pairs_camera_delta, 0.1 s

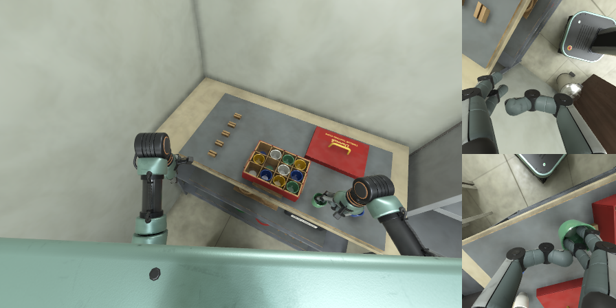R 390 217 718, 0 52 85, -68 -63 39, 13, tips 0 27 101, 12 67 147, -12 48 147. L -201 86 697, 0 46 89, 14 88 -46, 20, tips 0 -26 98, 12 -66 146, -12 -59 147. Base. Camera 1678, 0 -52 -85

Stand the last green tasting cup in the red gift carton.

R: position x=-21 y=-35 z=-15 rotation rx=-0.1 ry=-0.1 rz=+0.1 grip=+1 thumb thumb_x=+0 thumb_y=+0 thumb_z=+0 index index_x=+0 index_y=+10 index_z=-4 middle middle_x=+0 middle_y=-10 middle_z=+0 | L: position x=+0 y=+0 z=+0 rotation rx=+0.0 ry=+0.1 rz=+0.0 thumb thumb_x=+0 thumb_y=+0 thumb_z=+1 index index_x=+0 index_y=+0 index_z=+0 middle middle_x=+0 middle_y=+0 middle_z=+0 | base forward=+0 left=+0 turn_left=+0.0
